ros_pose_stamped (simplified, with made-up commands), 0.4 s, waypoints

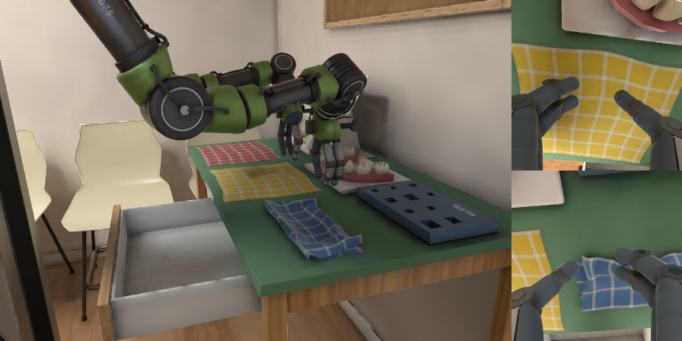R 600 -65 853, -1 -2 -100, 1 -100 2, 40, tips 0 -29 145, 12 28 146, -12 28 146. L 608 167 852, 0 0 -100, 1 -100 0, 40, tips 0 29 145, 12 -28 147, -12 -28 147. Base. Camera 208 -864 1147, 26 92 -30, 96 -28 -4
right_pose: {position: {x: 0.6004, y: -0.0650, z: 0.8527}, orientation: {x: 1.000, y: 0.004, z: -0.005, w: 0.010}}
right_gripper: {position: 0.0397}
right_thumb: {thumb_x: 0.0000, thumb_y: -0.0291, thumb_z: 0.1452}
right_index: {index_x: 0.0115, index_y: 0.0278, index_z: 0.1464}
right_middle: {middle_x: -0.0115, middle_y: 0.0275, middle_z: 0.1464}
left_pose: {position: {x: 0.6085, y: 0.1672, z: 0.8519}, orientation: {x: -1.000, y: -0.004, z: 0.002, w: 0.001}}
left_gripper: {position: 0.0397}
left_thumb: {thumb_x: 0.0000, thumb_y: 0.0289, thumb_z: 0.1454}
left_index: {index_x: 0.0115, index_y: -0.0278, index_z: 0.1467}
left_middle: {middle_x: -0.0115, middle_y: -0.0278, middle_z: 0.1467}
base: {forward: 0.0000, left: 0.0000, turn_left: 0.000}

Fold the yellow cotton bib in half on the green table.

right_pose: {position: {x: 0.6178, y: 0.0378, z: 0.8283}, orientation: {x: 1.000, y: 0.004, z: -0.003, w: 0.008}}
right_gripper: {position: 0.0401}
right_thumb: {thumb_x: 0.0000, thumb_y: -0.0294, thumb_z: 0.1452}
right_index: {index_x: 0.0115, index_y: 0.0277, index_z: 0.1464}
right_middle: {middle_x: -0.0115, middle_y: 0.0276, middle_z: 0.1463}
left_pose: {position: {x: 0.6298, y: 0.2821, z: 0.8270}, orientation: {x: -1.000, y: -0.004, z: 0.002, w: 0.005}}
left_gripper: {position: 0.0398}
left_thumb: {thumb_x: 0.0000, thumb_y: 0.0292, thumb_z: 0.1454}
left_index: {index_x: 0.0115, index_y: -0.0278, index_z: 0.1470}
left_middle: {middle_x: -0.0115, middle_y: -0.0278, middle_z: 0.1470}
base: {forward: 0.0001, left: 0.0000, turn_left: 0.000}
